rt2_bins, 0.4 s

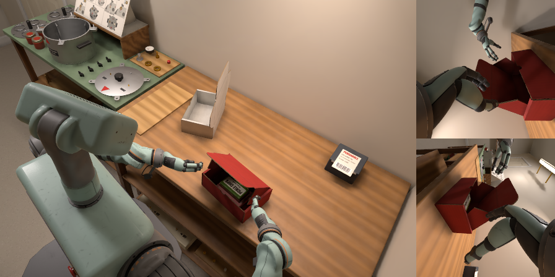R 427 -208 138, 72 9 -69, 14 95 27, 81, tips 13 -11 103, 18 89 104, 4 90 106. L 373 68 168, 87 -21 -46, -1 90 -43, 32, tips 13 -17 105, 18 -62 105, 4 -62 105. Base. Camera -45 -400 1005, 47 47 -75, 73 -68 4

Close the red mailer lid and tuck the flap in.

0 147 115 126 155 200 117 0 128 128 128 128 128 128 128 128 128 116 106 147 77 161 126 152 128 128 128 128 128 128 128 128 128 128 128 128
